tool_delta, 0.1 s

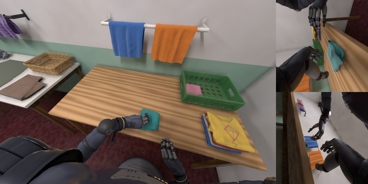R 168 578 133, 11 0 99, -74 -67 8, 53, tips 15 13 125, 21 81 126, 4 81 126, -13 81 122, -28 84 110. L 12 535 266, 29 58 76, -94 4 33, 55, tips 15 -12 124, 21 -82 126, 4 -82 125, -12 -82 122, -28 -85 109. Base. Head 14 48. Camera 626, 0 74 67, 100 0 0

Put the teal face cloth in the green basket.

R497491491503499514504t500498500i500502500m500502500r500503500l500502500 L491493512497516499506t500503500i500497500m500497500r500498500l500498500 B500500500 E499500
